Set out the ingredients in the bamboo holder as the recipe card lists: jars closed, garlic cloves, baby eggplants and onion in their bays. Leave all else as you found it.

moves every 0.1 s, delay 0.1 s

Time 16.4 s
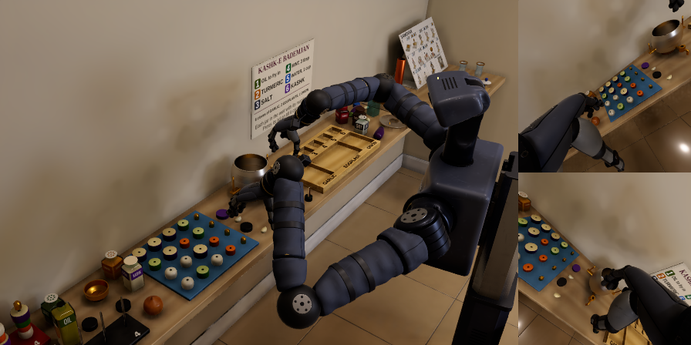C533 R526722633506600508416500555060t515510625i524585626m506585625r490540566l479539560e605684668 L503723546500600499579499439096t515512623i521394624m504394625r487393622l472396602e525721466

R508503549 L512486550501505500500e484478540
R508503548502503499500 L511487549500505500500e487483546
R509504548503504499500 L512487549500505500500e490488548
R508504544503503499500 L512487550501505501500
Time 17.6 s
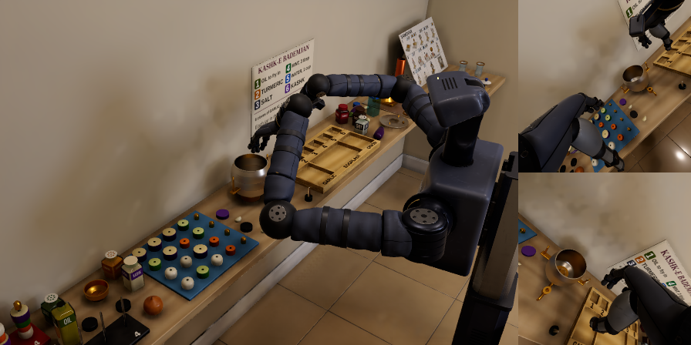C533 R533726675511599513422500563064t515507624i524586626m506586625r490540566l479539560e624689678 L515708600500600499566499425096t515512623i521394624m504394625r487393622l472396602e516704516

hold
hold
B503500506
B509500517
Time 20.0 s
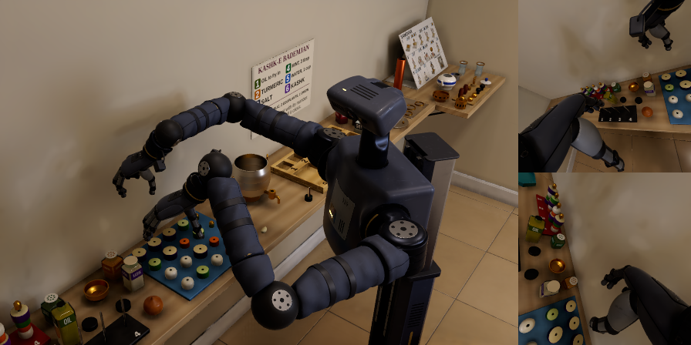C533 R418726576499598517400500494064t515507624i524586626m506586625r490540566l479539560e484689639 L455708509500600500599500488096t515512623i521394624m504394625r487393622l472396602e513704446

R500500496 L500500497 B501501541
B502501551
L501500497 B503501559
R500500499 B503501565
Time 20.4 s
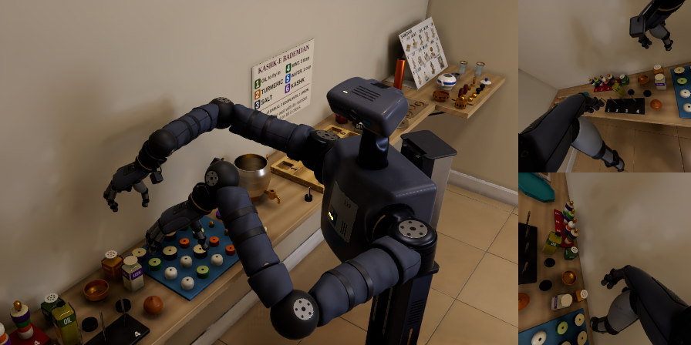C533 R416726556497599517402500482064t515507624i524586626m506586625r490540566l479539560e474689626 L460708494500600500600500500096t515512623i521394624m504394625r487393622l472396602e524704439

R500500499 B503501570
B504501573
B504501574
L501500499 B503501572
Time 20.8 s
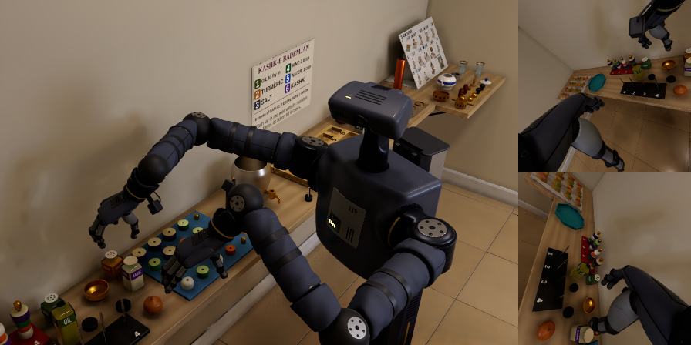C533 R416726519494599516408500462064t515507624i524586626m506586625r490540566l479539560e458689599 L473708467500600500598500521096t515512623i521394624m504394625r487393622l472396602e547704427

B502501569
B502501564
B502501556
B502501547
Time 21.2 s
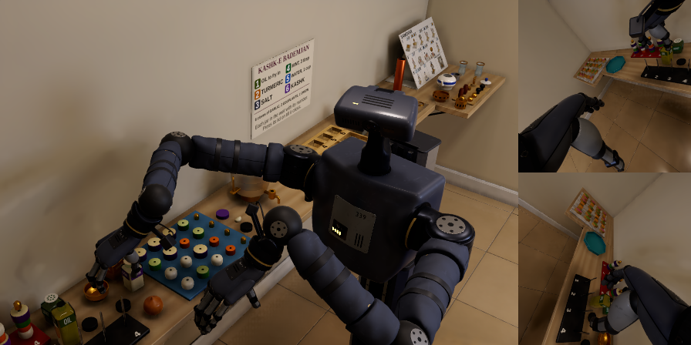C533 R425726482490598514418500443064t515507624i524586626m506586625r490540566l479539560e448689570 L492708444500600500591500542096t515512623i521394624m504394625r487393622l472396602e573704421

R499500501 L499500501 B502501536
R499500502 B501501524
B500501511
R499500503 L498499503
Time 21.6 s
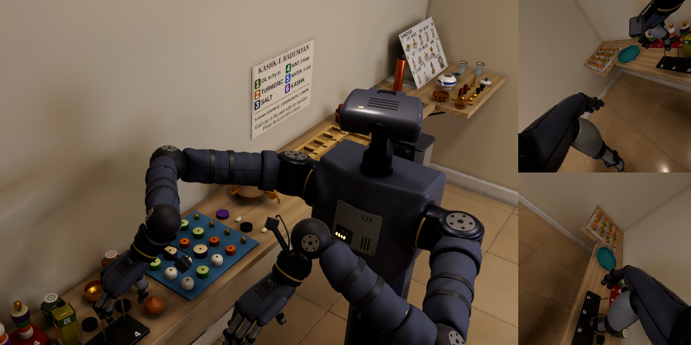C533 R433726464489598513425500434064t515507624i524586626m506586625r490540566l479539560e446689554 L503709433500600500585500552096t515512623i521394624m504394625r487393622l472396602e586704420

hold
hold
hold
L501500499
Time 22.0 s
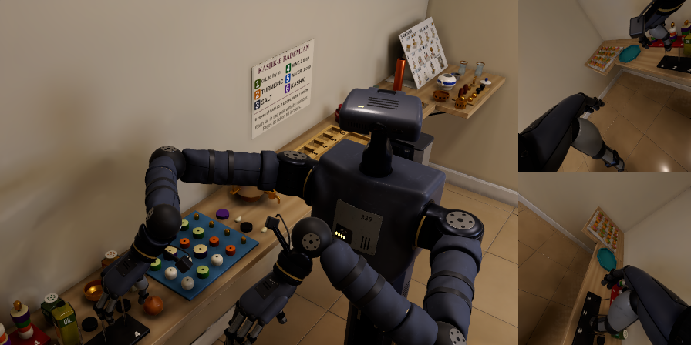C533 R433726464489598513425500434064t515507624i524586626m506586625r490540566l479539560e446689554 L503708434500600500585500552096t515512623i521394624m504394625r487393622l472396602e587704420

hold
hold
hold
hold
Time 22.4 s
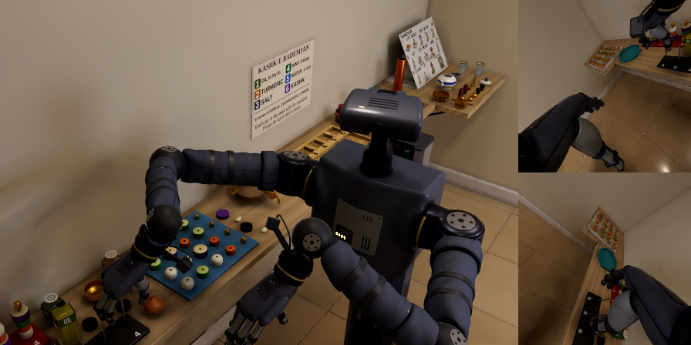C533 R433726464489598513425500433064t515507624i524586626m506586625r490540566l479539560e446689554 L503708434500600500585500552096t515512623i521394624m504394625r487393622l472396602e587704420

R491505507 B500500500
R481510515
R473515522
R467517526
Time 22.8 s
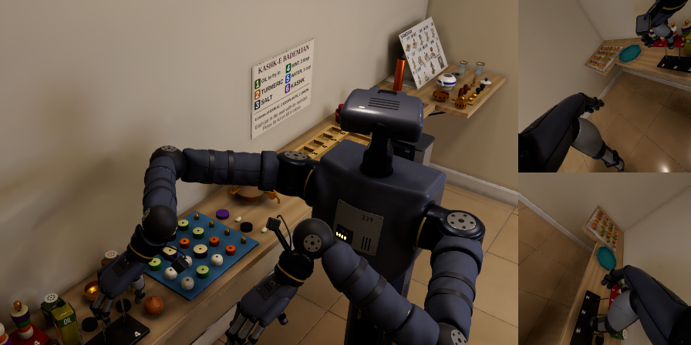C533 R429728467489598513425500433064t515507624i524586626m506586625r490540566l479539560e445691557 L504708433500600500585500552096t515512623i521394624m504394625r487393622l472396602e587704420

R465519527500501500500
R466518526
R466518526
R466518527
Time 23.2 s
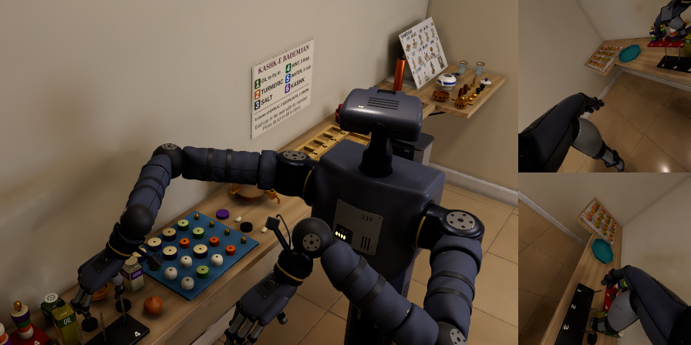C533 R414736478489598513425500434064t515507624i524586626m506586625r490540566l479539560e444695568 L503708434500600500585500552096t515512623i521394624m504394625r487393622l472396602e587704420

R466519528
R466518527
R466518526500501500500
R467518526
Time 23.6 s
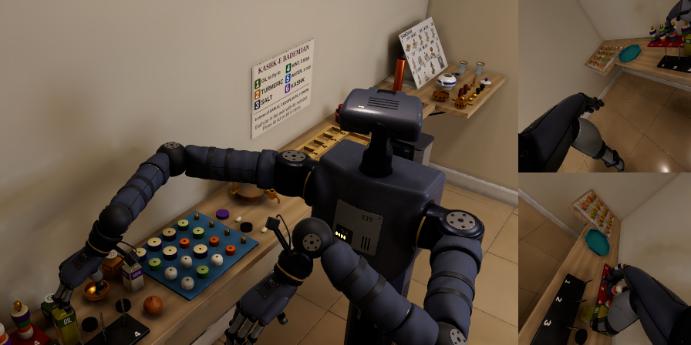C533 R398744490489599513425500434064t515507624i524586626m506586625r490540566l479539560e445699577 L503708434500600500585500552096t515512623i521394624m504394625r487393622l472396602e587704420

R469517525
R472515522
R479511516
R487507510
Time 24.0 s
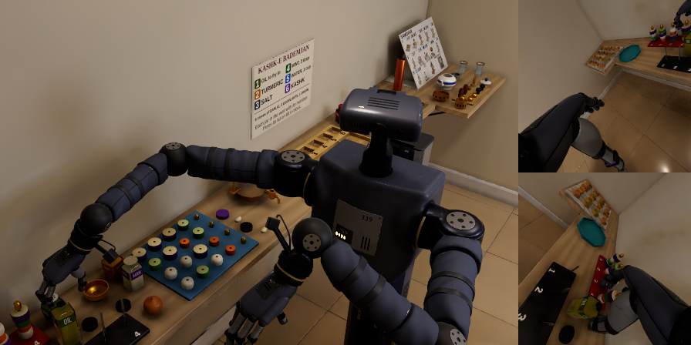C533 R384752501489599514424501435064t515507624i524586626m506586625r490540566l479539560e446702581 L503708434500600500585500552096t515512623i521394624m504394625r487393622l472396602e587704420

R493503505
R497501502
hold
hold
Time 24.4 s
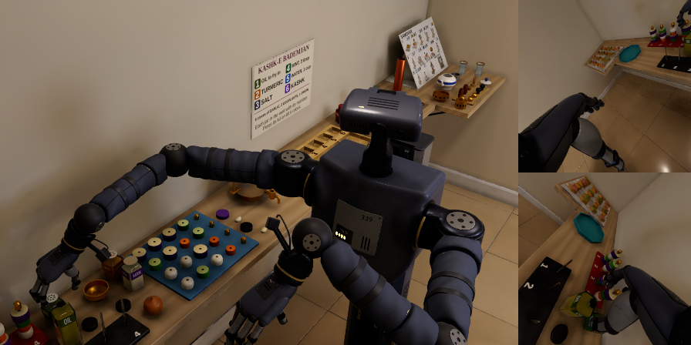C533 R380754504489599513424501435064t515507624i524586626m506586625r490540566l479539560e446703582 L503708434500600500585500552096t515512623i521394624m504394625r487393622l472396602e587704420

R500500500
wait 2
R499504502
R498509504499500501500
R498518504e500500503
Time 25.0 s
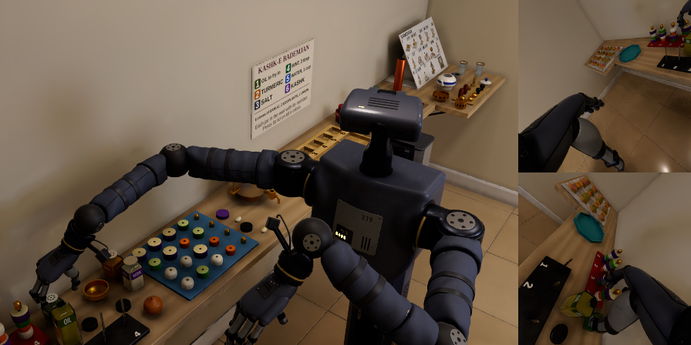C533 R380755504489598513424500435064t515507624i524586626m506586625r490540566l479539560e446703582 L503708434500600500585500552096t515512623i521394624m504394625r487393622l472396602e587704420

R499525502e500503499
R500526500
R500525500
R500518500
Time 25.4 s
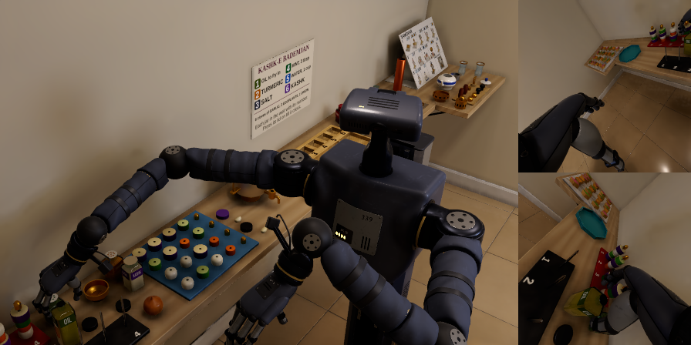C533 R379766505488599513424499435064t515507624i524586626m506586625r490540566l479539560e446705582 L503708434500600500585500552096t515512623i521394624m504394625r487393622l472396602e587704420

R500511500
hold
R501501500
Rt500504500i500497500m500496500
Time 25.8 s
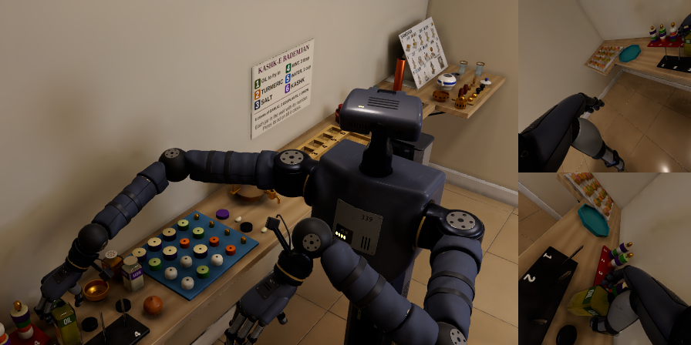C533 R379770505488599513424499435064t515507624i524586626m506586625r490540566l479539560e446706581 L503708434500600500585500552096t515512623i521394624m504394625r487393622l472396602e587704420

Rt500505500i500496500m500495500
Rt500505500i500496500m500495500
Rt500504500i500495500m500495500
Rt500504500i500495500m500495500
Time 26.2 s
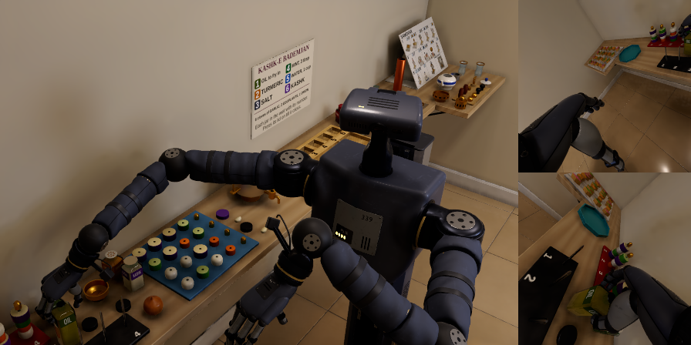C533 R379770505488599513424499435055t515512624i524582626m506581625r490540566l479539560e446706581 L503708434500600500585500552096t515512623i521394624m504394625r487393622l472396602e587704420

Rt500504500i500495500m500495500
Rt500504500i500495500m500501500
Rt500499500i500499500m500499500
Rt500511498i499495499m500494498r500500498l500500499
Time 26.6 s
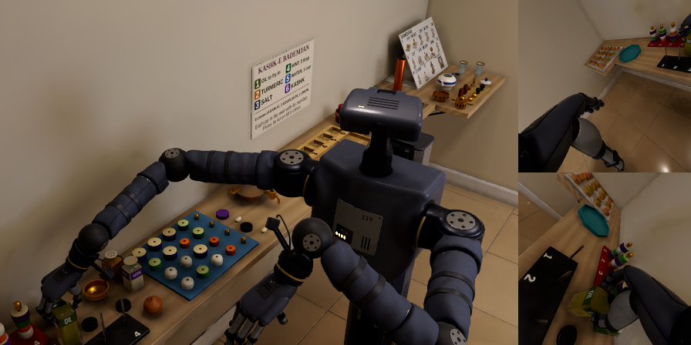C533 R379770505488599513424499435048t515515625i524577626m506579626r490540566l479539560e446706581 L503708434500600500585500552096t515512623i521394624m504394625r487393622l472396602e587704420

Rt502523496i499488498m500487497r500500497l501500497
Rt503532492i499484497m500485496
Rr500500497l501501497
Rt502532491i498482496m499483495r500500497
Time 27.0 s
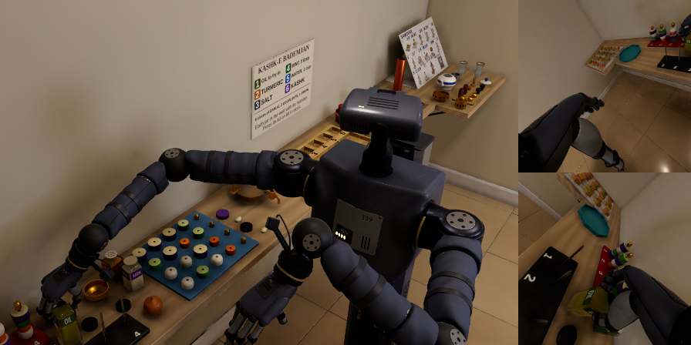C533 R379770505488599513424499435044t515517624i524576625m507577625r490540563l479540557e446706581 L503708434500600500585500552096t515512623i521394624m504394625r487393622l472396602e587704420

Rl500500498
Rr500500497l500500498
R500498500
R501490501t503531491r500501497l500501498
R502481503500501500500
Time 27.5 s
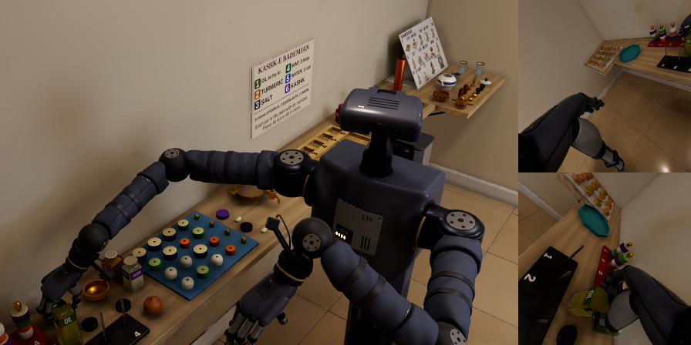C533 R379770505488598513424500435044t515517624i523576625m506576625r490540560l479540554e446706581 L503708434500600500585500552096t515512623i521394624m504394625r487393622l472396602e587704420

R506476510500505500500r500501498l500501498
R511475517500509500500
R516476526500513500500
R520477532500517500500r500501499l500501499
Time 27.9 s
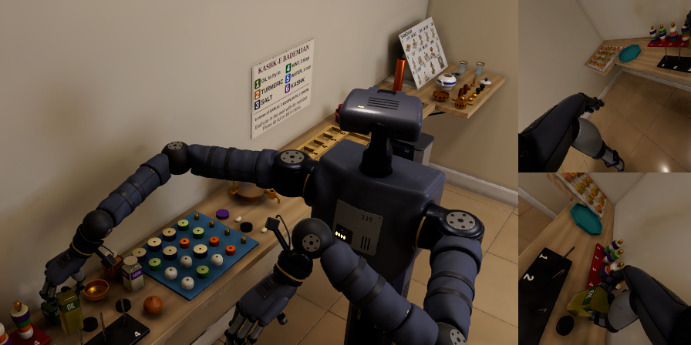C533 R383760510490599514418499442044t516517624i523576625m506576625r490541557l478541552e447704586 L503708433500600500585500552096t515512623i521394624m504394625r487393622l472396602e587704420

R521477535500518500500
R521477535500518500500
R521478535501518500500r499501499
R521478535501518500500
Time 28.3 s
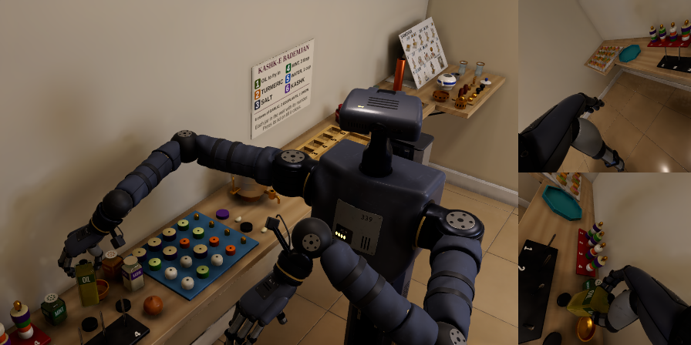C533 R392751526493599515406499467044t516517624i523576625m506576625r490542557l478542551e452702599 L503708434500600500585500552096t515512623i521394624m504394625r487393622l472396602e587704420

R521478535501519499500
R521478535500519499500
R521479535500518499500
R522480535501518499500
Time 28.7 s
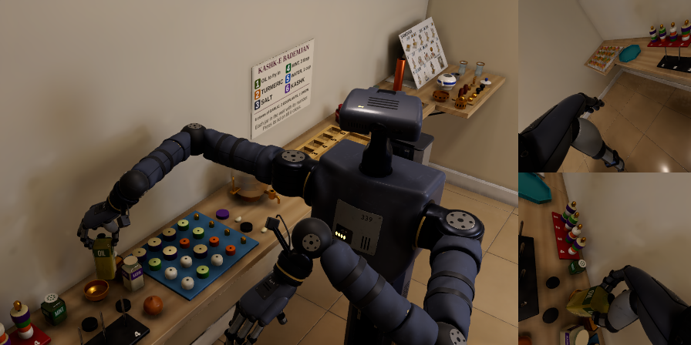C533 R401742542498599517400499494044t516517624i523576625m506576625r490543556l478542551e457701609 L503708434500600500585500552096t515512623i521394624m504394625r487393622l472396602e587704420

R522482535501518499500
R521484535500518500500
R521484535500518500500e512504516
R521485534501518499500e511505513
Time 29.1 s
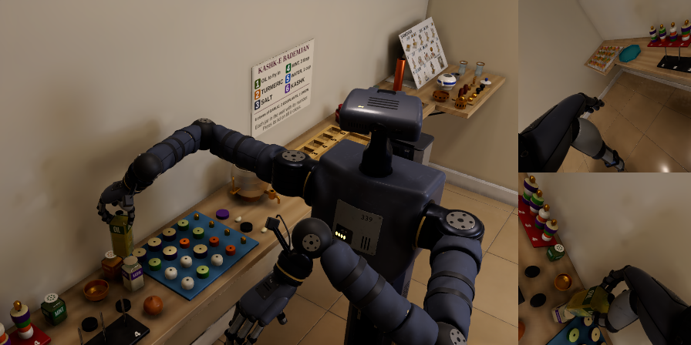C533 R410734558502599516402499522044t516517624i523576625m506576625r490543556l478542551e463701617 L503708434500600500585500552096t515512623i521394624m504394625r487393622l472396602e587704420

R517488528501515499500t501532491e509505509 Le500500501
R513491521500511499500
R511492518500510499500
R512492519501510499500e510489509 Le500500499
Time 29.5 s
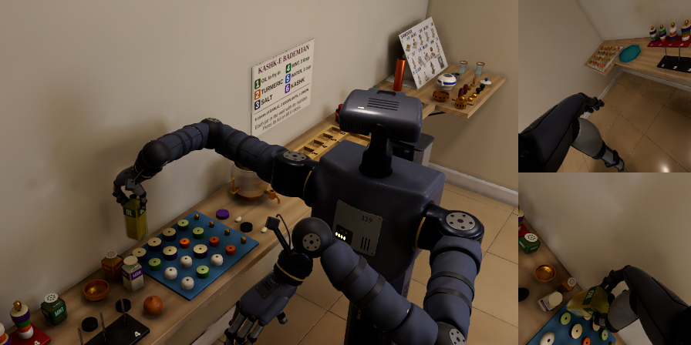C533 R417730569506599515409499542044t515517624i523576625m506576625r490543556l478542551e468703623 L503708434500600500585500552096t515512623i521394624m504394625r487393622l472396602e587704420

R513491522501511499500e515477513 Le499500500
R515489523500512500500e518474514
R513489520500510500500e515480510
R510491515500508500500e512486508
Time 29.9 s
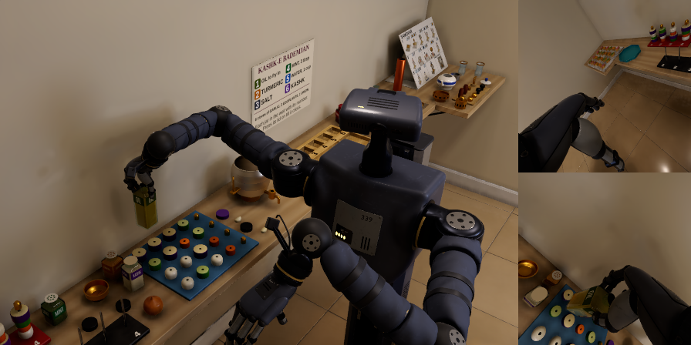C533 R423726579509599514418499557044t515517624i523576625m506576625r490543556l478542551e474696628 L503708434500600500585500552096t515512623i521394624m504394625r487393622l472396602e587704420

R505495508500505500500e506491503
hold
R500499500
hold
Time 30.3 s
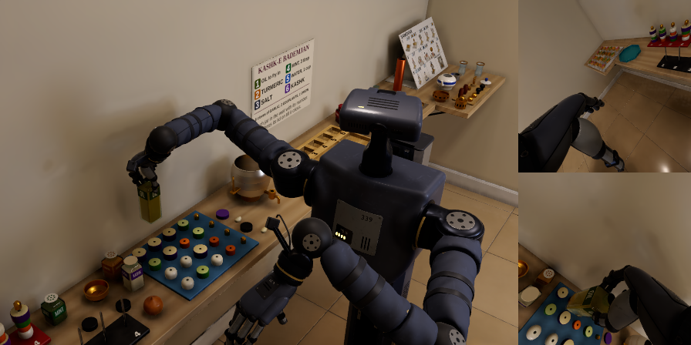C533 R424725582510599514421500561044t515517624i523576625m506576625r490543556l478542551e477691630 L503708434500600500585500552096t515512623i521394624m504394625r487393622l472396602e586704420

hold
hold
R501499500
hold
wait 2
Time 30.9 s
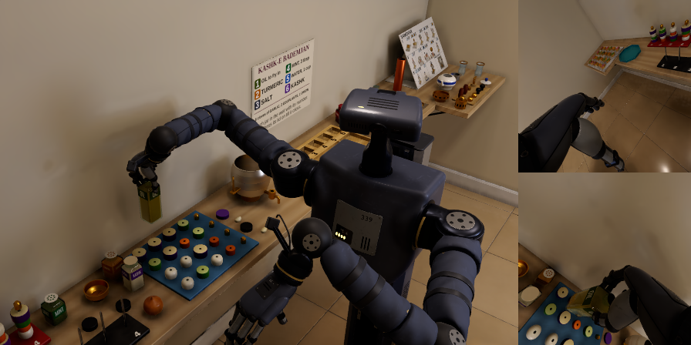C533 R424725582510599514421500561044t515517624i523576625m506576625r490543556l478542551e477691630 L503708434500600500585500552096t515512623i521394624m504394625r487393622l472396602e587704420

B497500500
B492500500
B485500500
B478500500
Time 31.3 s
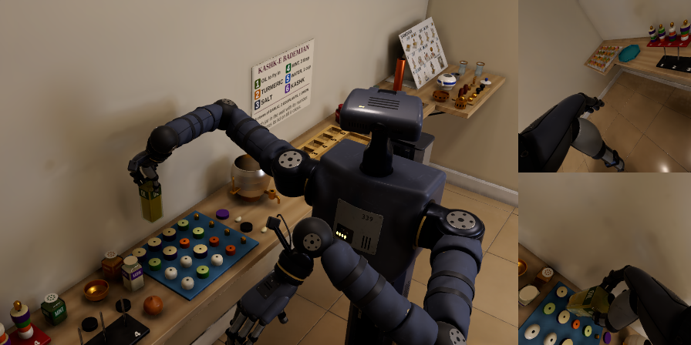C533 R426725584510598514421500561044t515517624i523576625m506576625r490543556l478542551e478691631 L504709435500600500585499552096t515512623i521394624m504394625r487393622l472396602e587704422

B472500501
R502498502 B467500501
B461500501
B456500500
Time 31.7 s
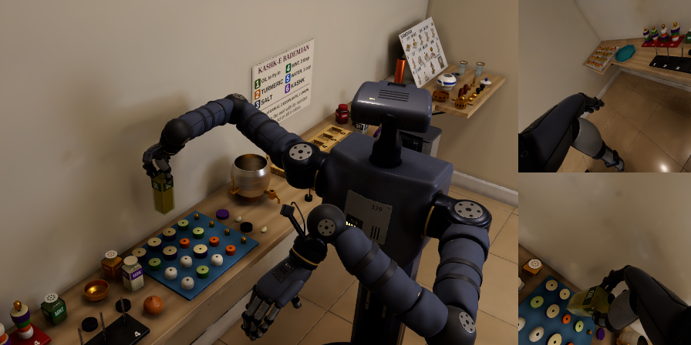C533 R434725595510599514421500562044t515517624i523576625m506576625r490543556l478542551e486691641 L512708446500600500585500552096t515512623i521394624m504394625r487393622l472396602e594704431

B451500500
B446500500
B442500500
B438500499
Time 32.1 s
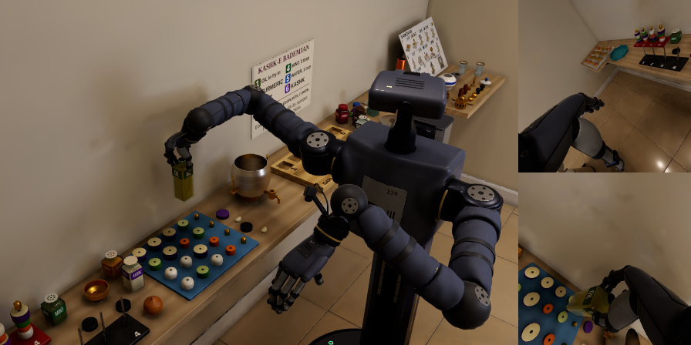C533 R447725613510599514421500562044t515517624i523576625m506576625r490543556l478542551e499691658 L526708464500600500585500552096t515512623i521394624m504394625r487393622l472396602e607704448

B435500499
B433500499
B432500499
B430500498
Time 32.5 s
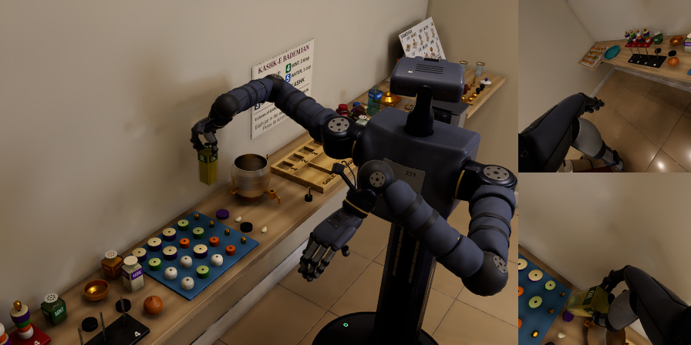C533 R465725637510599514421500562044t515517624i523576625m506576625r490543556l478542551e516691681 L543708488500600500586500552096t515512623i521394624m504394625r487393622l472396602e624704471

B429500498
Rm500484496 B428500499
B429500499
B430500499
